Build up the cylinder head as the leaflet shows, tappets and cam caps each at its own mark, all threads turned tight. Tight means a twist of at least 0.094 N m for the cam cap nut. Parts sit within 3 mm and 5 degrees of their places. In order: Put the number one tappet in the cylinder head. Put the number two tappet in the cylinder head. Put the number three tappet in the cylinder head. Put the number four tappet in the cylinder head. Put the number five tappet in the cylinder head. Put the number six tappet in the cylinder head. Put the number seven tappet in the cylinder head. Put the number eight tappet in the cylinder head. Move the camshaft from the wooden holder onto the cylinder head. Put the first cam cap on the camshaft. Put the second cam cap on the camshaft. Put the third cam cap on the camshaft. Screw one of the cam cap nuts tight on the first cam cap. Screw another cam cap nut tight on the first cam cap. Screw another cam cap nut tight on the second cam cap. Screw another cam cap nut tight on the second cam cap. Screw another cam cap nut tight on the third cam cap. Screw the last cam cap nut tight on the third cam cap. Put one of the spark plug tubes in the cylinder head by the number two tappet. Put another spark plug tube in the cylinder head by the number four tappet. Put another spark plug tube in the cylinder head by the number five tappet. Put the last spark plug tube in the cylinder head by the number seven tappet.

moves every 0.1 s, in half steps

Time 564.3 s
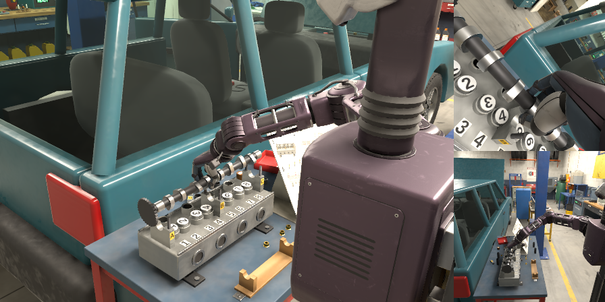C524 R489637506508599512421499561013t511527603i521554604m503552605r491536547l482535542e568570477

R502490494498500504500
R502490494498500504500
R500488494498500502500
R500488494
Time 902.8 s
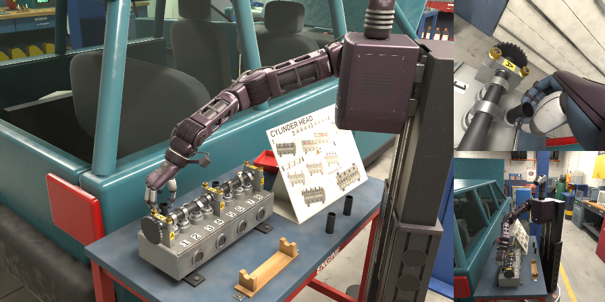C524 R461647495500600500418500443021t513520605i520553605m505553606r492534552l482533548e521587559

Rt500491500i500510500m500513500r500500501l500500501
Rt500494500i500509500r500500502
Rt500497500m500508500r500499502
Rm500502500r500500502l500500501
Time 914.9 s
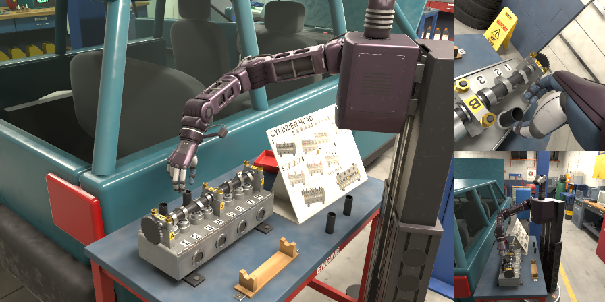C524 R476638511500600500458500409038t513514605i520565605m506565606r492534555l482533550e522582585

R502438498
R502466498
R502488498
hold
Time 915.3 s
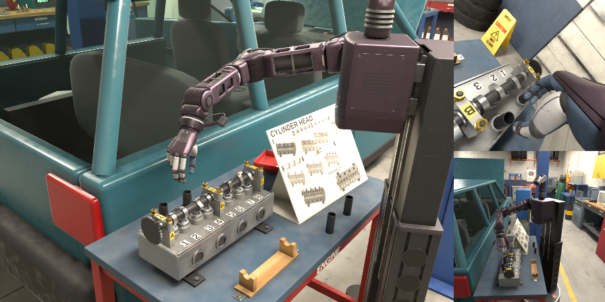C524 R476632511500600500458500409038t513514605i520565605m506565606r492534555l482533550e521577587

hold
B499500500
B493502500
B482506500
B468510501
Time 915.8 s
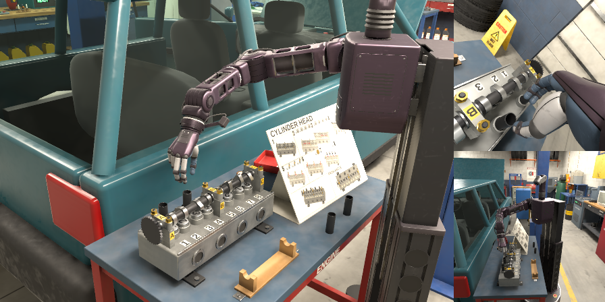C524 R476632511501600500458500409038t513514605i520565605m506565606r492534555l482533550e524577585

B455514501
B446517502
B439519501
B438519502
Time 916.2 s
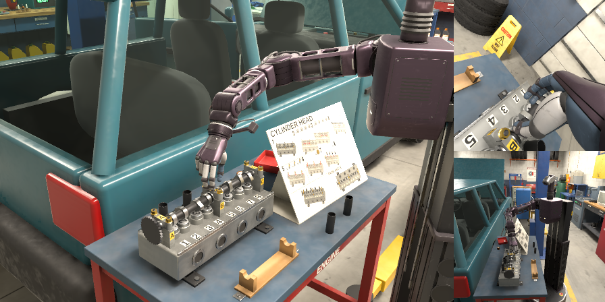C524 R498632499500600500458500409038t513514605i520565605m506565606r492534555l482533550e543577575

B441519501
B446518502
B453515501
B463511501
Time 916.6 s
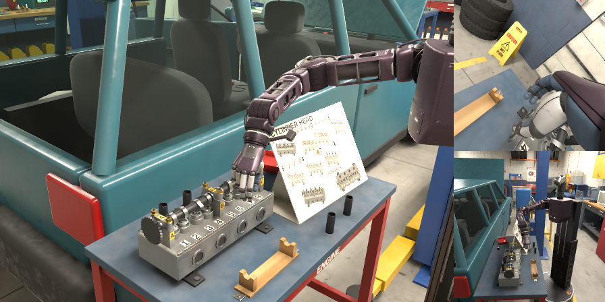C524 R519632487500600500459500409038t513514605i520565605m506565606r492534555l482533550e564577563

B475507500
hold
hold
hold
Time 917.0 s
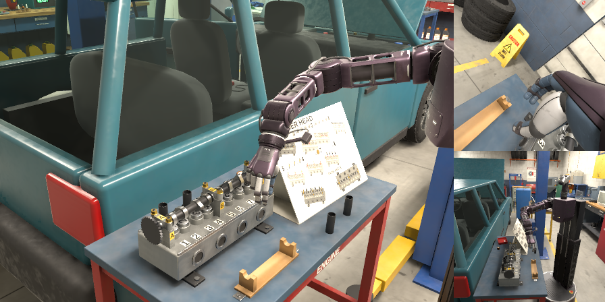C524 R526632484500600500459500409038t513514605i520565605m506565606r492534555l482533550e570577560

hold
hold
hold
hold
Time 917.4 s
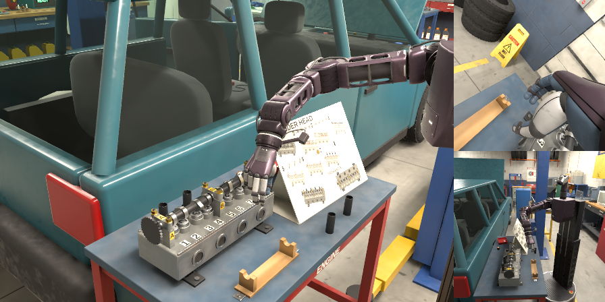C524 R525632484500600500459500409038t513514605i520565605m506565606r492534555l482533550e570577560

hold
hold
hold
hold
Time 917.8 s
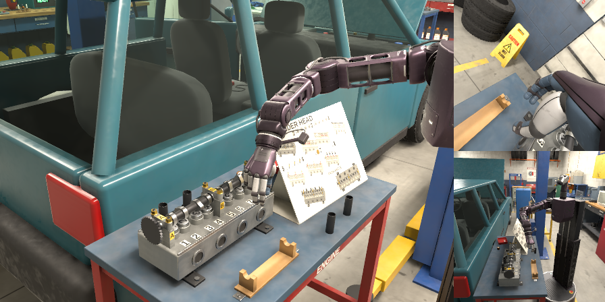C524 R525632484500600500459500409038t513514605i520565605m506565606r492534555l482533550e570577560

R526510514
R551524535
R577538555
R589544565
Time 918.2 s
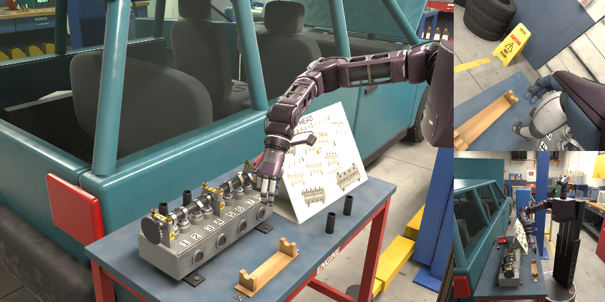C524 R530635489500600500459500409038t513514605i520565605m506565606r492534555l482533550e573579568

R595548570
R597550570
R597548568
R597548568
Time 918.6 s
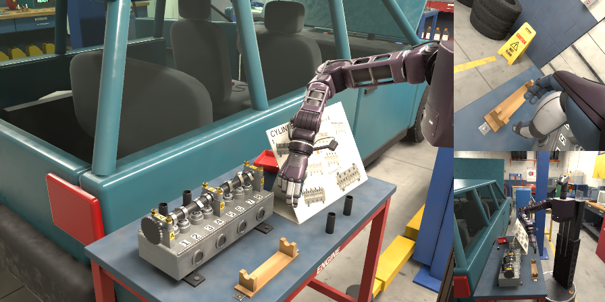C524 R550645504500600500459499409038t513514605i520565605m506565606r492534555l482533550e584584584

R597548568e575522569
R597550568502502500500e581518567
R597550568
R593548566
